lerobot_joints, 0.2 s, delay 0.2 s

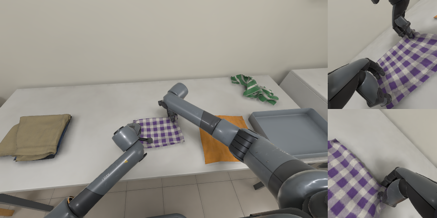R joints 42 23 -47 68 38 -74 35, 623 -115 828, -40 -4 -92, 91 9 -40, 0, tips 18 41 122, 24 57 125, 6 58 124, -13 51 121. L joints 8 23 -45 106 -7 -70 52, 510 81 843, 1 1 -100, -100 4 -1, 52, tips 16 -13 123, 27 -81 125, 6 -81 125, -16 -81 121. Torso joints 736. Base. Head -7 49. Camera 128 -9 1488, 66 -8 -75, -12 -99 0
{"right_j1.pos": 42.2, "right_j2.pos": 22.5, "right_j3.pos": -46.8, "right_j4.pos": 67.6, "right_j5.pos": 38.1, "right_j6.pos": -73.5, "right_j7.pos": 35.2, "right_grip.pos": 0, "right_thumb_x.pos": 17.5, "right_thumb_y.pos": 41.1, "right_thumb_z.pos": 122.1, "right_index_x.pos": 24.4, "right_index_y.pos": 57.4, "right_index_z.pos": 125.0, "right_middle_x.pos": 5.6, "right_middle_y.pos": 57.9, "right_middle_z.pos": 124.5, "right_ring_x.pos": -12.9, "right_ring_y.pos": 51.1, "right_ring_z.pos": 121.2, "left_j1.pos": 8.2, "left_j2.pos": 23.4, "left_j3.pos": -45.3, "left_j4.pos": 105.6, "left_j5.pos": -7.3, "left_j6.pos": -69.7, "left_j7.pos": 52.0, "left_grip.pos": 54, "left_thumb_x.pos": 16.2, "left_thumb_y.pos": -12.7, "left_thumb_z.pos": 123.4, "left_index_x.pos": 26.7, "left_index_y.pos": -81.0, "left_index_z.pos": 124.5, "left_middle_x.pos": 5.6, "left_middle_y.pos": -81.1, "left_middle_z.pos": 124.7, "left_ring_x.pos": -15.7, "left_ring_y.pos": -81.3, "left_ring_z.pos": 120.8, "t1.pos": 735.5, "forward.pos": 0.0, "left.pos": 0.0, "turn_left.pos": 0.0, "pan.pos": -6.8, "tilt.pos": 48.7}

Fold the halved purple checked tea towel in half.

{"right_j1.pos": 42.2, "right_j2.pos": 22.5, "right_j3.pos": -46.8, "right_j4.pos": 67.5, "right_j5.pos": 38.1, "right_j6.pos": -73.5, "right_j7.pos": 35.2, "right_grip.pos": 0, "right_thumb_x.pos": 20.5, "right_thumb_y.pos": 64.0, "right_thumb_z.pos": 111.7, "right_index_x.pos": 22.4, "right_index_y.pos": 39.7, "right_index_z.pos": 117.2, "right_middle_x.pos": 5.6, "right_middle_y.pos": 49.5, "right_middle_z.pos": 120.6, "right_ring_x.pos": -13.1, "right_ring_y.pos": 51.5, "right_ring_z.pos": 121.0, "left_j1.pos": 8.2, "left_j2.pos": 22.3, "left_j3.pos": -46.1, "left_j4.pos": 102.7, "left_j5.pos": -9.3, "left_j6.pos": -67.6, "left_j7.pos": 53.6, "left_grip.pos": 54, "left_thumb_x.pos": 16.3, "left_thumb_y.pos": -12.5, "left_thumb_z.pos": 123.4, "left_index_x.pos": 26.3, "left_index_y.pos": -80.4, "left_index_z.pos": 124.5, "left_middle_x.pos": 5.6, "left_middle_y.pos": -80.6, "left_middle_z.pos": 124.7, "left_ring_x.pos": -15.4, "left_ring_y.pos": -81.5, "left_ring_z.pos": 120.8, "t1.pos": 735.5, "forward.pos": 0.0, "left.pos": 0.0, "turn_left.pos": 0.0, "pan.pos": -6.8, "tilt.pos": 48.7}
